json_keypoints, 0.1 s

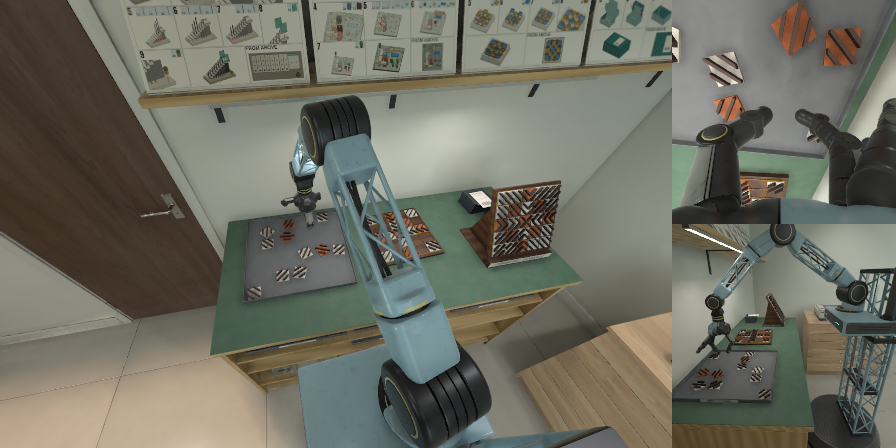R 809 116 99, 0 0 -100, 100 4 0, 30, tips 0 -28 176, 30 125 157, 0 26 178, -30 123 159. Base. Head -14 47. Camera 17 183 921, 66 -17 -73, -24 -97 0
{"arm": {"points": [809.0, 115.8, 218.8, 783.7, 115.1, 98.9, 833.6, 117.0, 98.7], "thumb": [0.0, -27.7, 175.9], "index": [30.3, 124.6, 157.0], "middle": [0.0, 25.5, 177.8], "ring": [-30.3, 122.8, 158.8]}, "base": [0.0, 0.0, 0.000], "head": [-0.247, 0.821]}

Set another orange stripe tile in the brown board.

{"arm": {"points": [815.7, 170.8, 207.5, 790.1, 172.2, 87.6, 840.3, 169.7, 87.4], "thumb": [0.0, -28.1, 176.0], "index": [30.3, 124.9, 156.7], "middle": [0.0, 26.1, 177.9], "ring": [-30.3, 125.3, 156.4]}}
